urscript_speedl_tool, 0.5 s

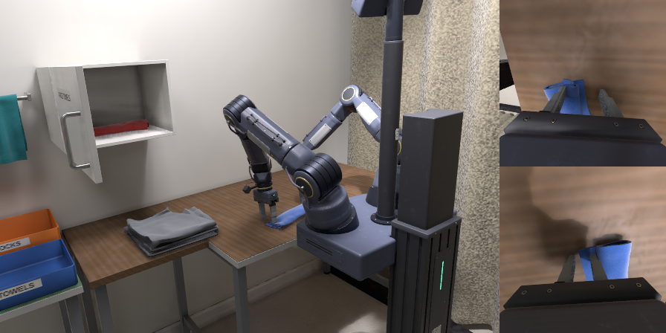R 215 650 1611, 4 100 -5, 59 -6 -81, 28. L 41 643 1421, 9 99 -12, -54 15 83, 63. Base. Camera 665, -2 28 96, 100 6 0

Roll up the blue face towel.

speedl(in_tool([0.000, -0.003, 0.002, -0.14, 0.00, 0.00]), a=5) # right
rq_move(203) # right
speedl(in_tool([0.000, 0.000, 0.000, 0.00, 0.00, 0.00]), a=5) # left
rq_move(109) # left
set_base([0.000, 0.000, 0.000])
